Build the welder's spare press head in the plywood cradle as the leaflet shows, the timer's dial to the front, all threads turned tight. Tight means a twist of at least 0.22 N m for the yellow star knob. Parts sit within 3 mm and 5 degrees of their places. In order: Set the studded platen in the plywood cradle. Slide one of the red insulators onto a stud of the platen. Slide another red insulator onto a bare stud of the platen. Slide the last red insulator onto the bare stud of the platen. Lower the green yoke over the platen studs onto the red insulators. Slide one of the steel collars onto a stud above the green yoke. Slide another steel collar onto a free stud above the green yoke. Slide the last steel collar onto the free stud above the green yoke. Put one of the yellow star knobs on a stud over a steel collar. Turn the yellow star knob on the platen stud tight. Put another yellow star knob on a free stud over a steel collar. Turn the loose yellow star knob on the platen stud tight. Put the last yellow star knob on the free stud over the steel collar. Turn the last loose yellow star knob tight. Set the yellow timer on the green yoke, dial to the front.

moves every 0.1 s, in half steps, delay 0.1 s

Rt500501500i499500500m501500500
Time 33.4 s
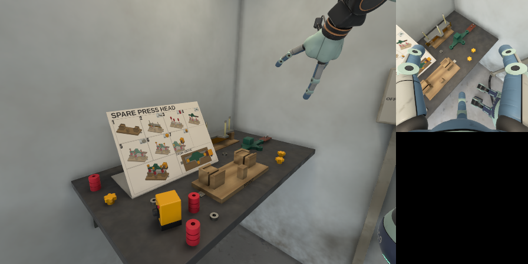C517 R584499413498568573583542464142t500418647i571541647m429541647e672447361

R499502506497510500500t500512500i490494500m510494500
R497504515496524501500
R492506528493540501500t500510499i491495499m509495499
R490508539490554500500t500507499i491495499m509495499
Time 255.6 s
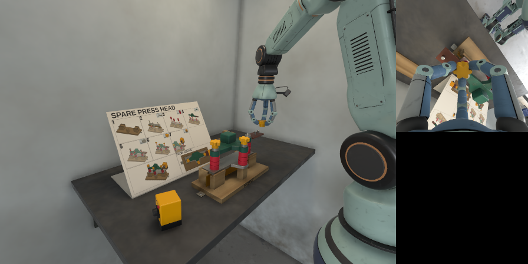C517 R562543445501600500466500406027t500479645i520512645m482511646e580450365

R443486487501444502500
R465508492501466502500
R487520497498486501500
R497516500498496501500
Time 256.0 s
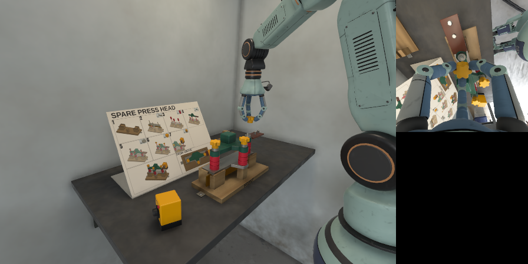C517 R551542442501600501500501400027t500479645i520512645m482511646e579450365

R500508500
hold
hold
hold
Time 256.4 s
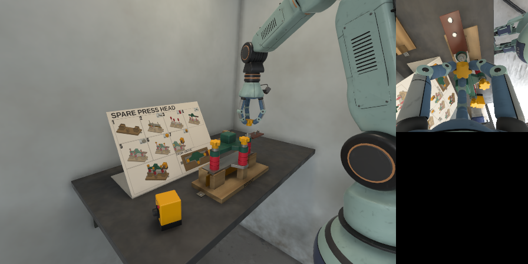C517 R551543442500600500501500400027t500479645i520512645m482511646e579450365

hold
hold
R498514501500496500500
R498528501500492500500
R498532501500490500500
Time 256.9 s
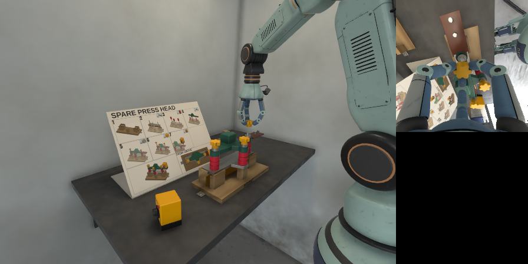C517 R551546442500600500504500400027t500479645i520512645m482511646e578450366

R498528501500492500500
R497522500500494500500
R498514501
R500510500
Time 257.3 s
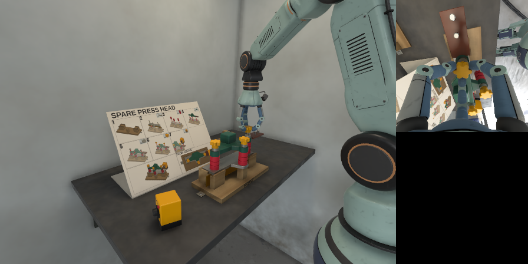C517 R551551442500600500509500400027t500479645i520512645m482511646e577451368

R500508500
R500506500
R500502500500504500500
R500502500500526500500
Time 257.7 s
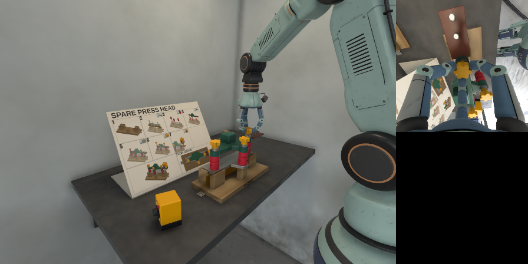C517 R551552442500600500508500400027t500479645i520511645m482511646e577451369

R500502500500550500500
R500502500500576500500
R500502500500594500500
R500502500500602500500
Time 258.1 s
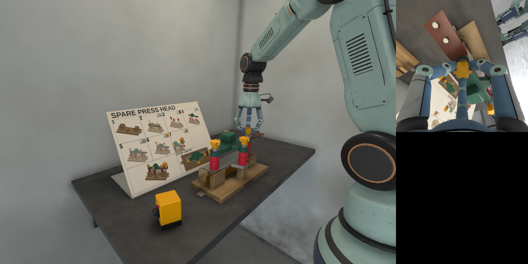C517 R551552442500600500457500410027t500479645i520511645m483511645e577451368

R502502499499602498500
R500502497499602498500
R500502497500602500500
R500502497500602500500
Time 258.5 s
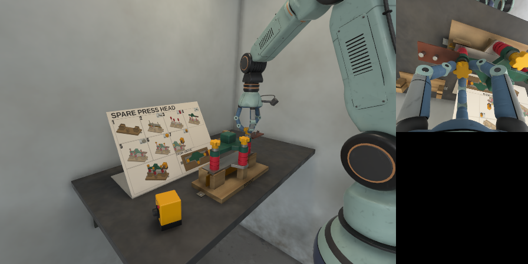C517 R551552442500600500407500464027t500479645i520511645m482511645e577451368

R499502496500604500500
R499502496499602498500
R499502496499604498500
R497502497500602500500
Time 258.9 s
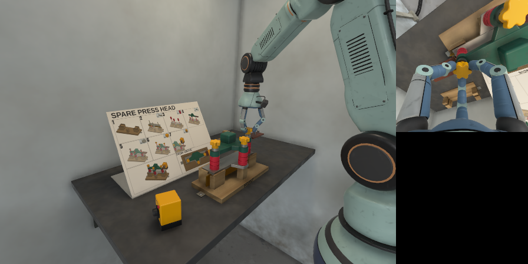C517 R551552442500600500408500539027t500479645i519511645m482510645e577451368

R497502497500602500500
R496502495500602500500
R496502495500600500500
R495502497500604500500
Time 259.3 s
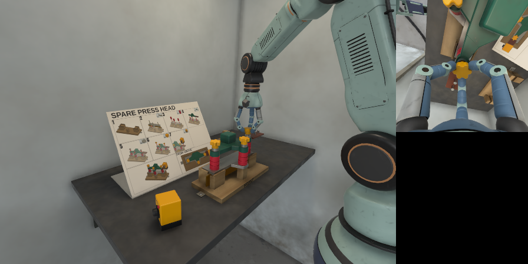C517 R551552442500600501460499591027t500479645i519512645m482510646e577451368

R495502497500604500500
R496502498500604500500
R494502499500604500500
R494502499500602500500
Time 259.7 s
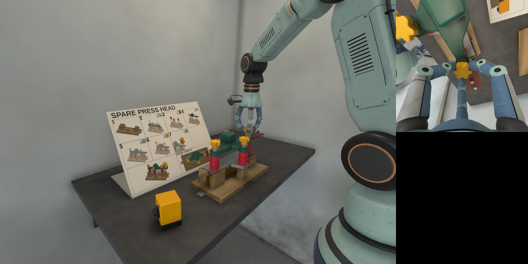C517 R551552442500600501535500594027t500479645i519512645m482511646e577451368

R494502499500602500500
R494502499500602500500
R494502499500602500500
R496502501500602500500
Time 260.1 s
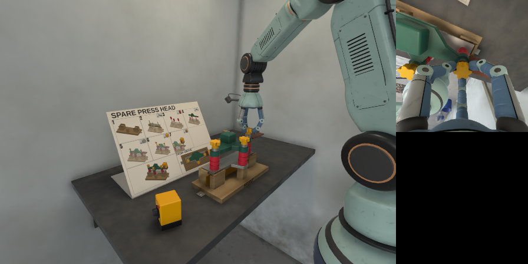C517 R551552442500600500590500544027t500480645i519512645m482511646e577451368

R496502501500602500500
R496502501502602499500
R497502503502602499500
R497502503500602500500
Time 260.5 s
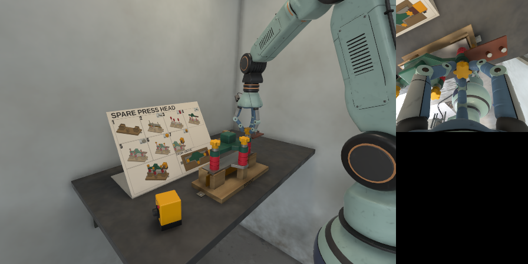C517 R551553442500600501595500470027t500480645i519512645m482511646e577451368

R497502503500600500500
R497502503500580500500
R498502501500558500500
R498502501500532500500
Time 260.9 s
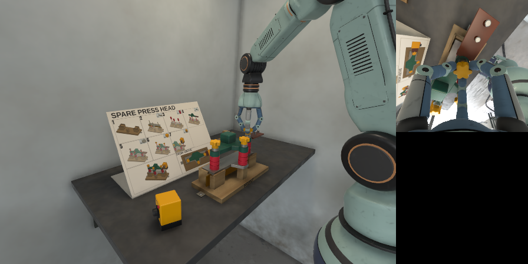C517 R551553442500600500561500421027t500479645i520511645m482511645e577451369

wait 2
Rt500519491i475485484m525485484
Rt500507497i491495496m509494496
Rt500499500i501500500m499500500
Rt500497500i502501500m497501500
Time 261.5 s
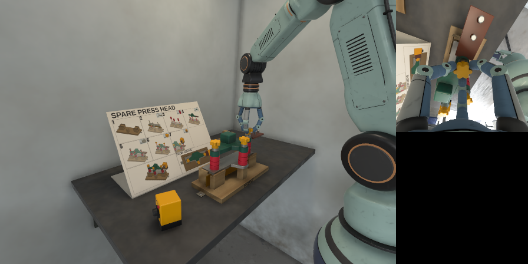C517 R551552442500600500557500418030t500479645i521512646m481512646e577451369

Rt500495500i503502500m496502500
Rt500491500i506503500m492504500
Rt500493501i506503501
Ri503502501
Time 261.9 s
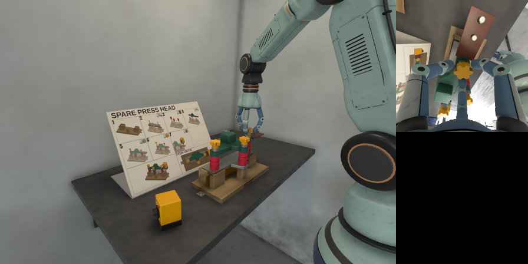C517 R551553442500600500557500418044t500470646i526515646m475515646e577451369

R500500500m498500501
hold
R500500500500496500500
R500500500500474500500
R500500500500450500500
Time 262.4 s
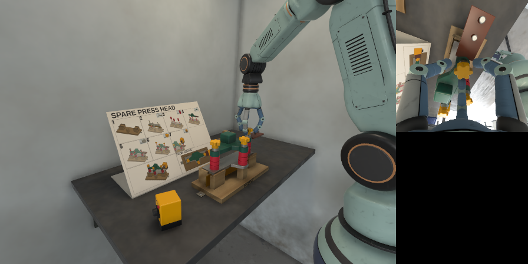C517 R551553442500600500560500420047t500469646i527516647m472516647e577451369

R499500498500424500500
R499500498500408500500
R499500498500402500500
R502500499498400501500
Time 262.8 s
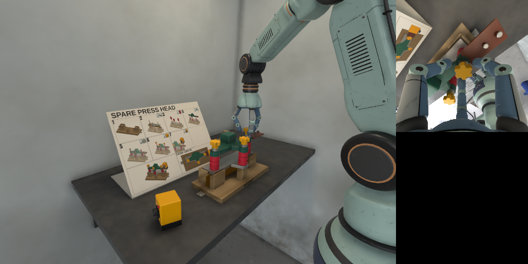C517 R551553442500600500594500467047t500469646i527516647m472516647e577451368

R502500499498398501500
R500500500500398503500
R499500498501398502500
R502500499500400500500
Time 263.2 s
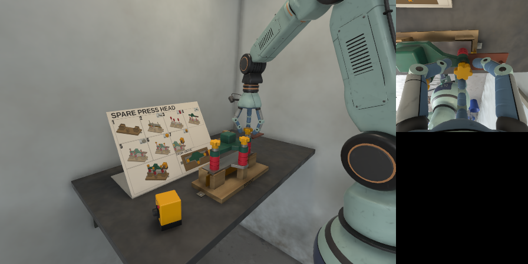C517 R551553442499600500591500542047t500469646i527516647m473516647e577451368

R502500499500398500500
R500500500500400500500
R502500499500400500500
R502500499498398501500
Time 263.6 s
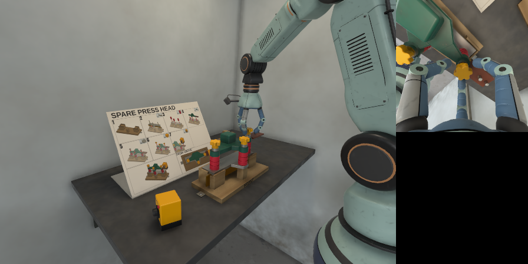C517 R551553442500600501537499593047t500469646i527516647m473516647e577451368

R501498502498398501500
R501500502500398500500
R500500500500398500500
R500500500500398500500
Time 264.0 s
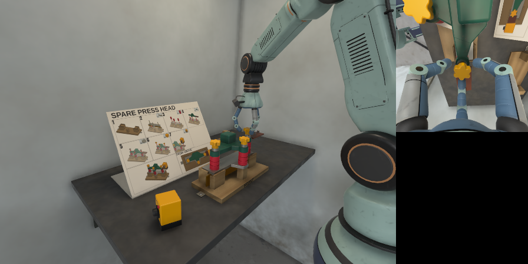C517 R551553442500600500463500593047t500469646i527516647m473516647e577451368

R501500502500398500500
R501500502500398500500
R501500502500398500500
R500500500500400500500
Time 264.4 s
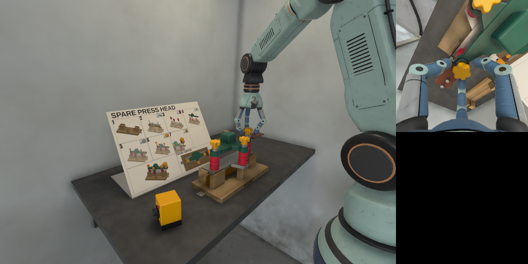C517 R551553442500600500409500541047t500469646i527516647m473516647e577451368

R500500500500400500500
R500500500500398500500
R500500500500396500500
R498500501500398500500
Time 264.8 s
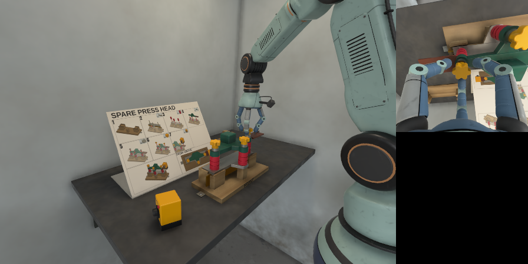C517 R551553442500600500406500466047t500469646i527516647m473516647e577451368

R498498501498400501500
R500500500498398501500
R500500500500400500500
R500500500500402500500
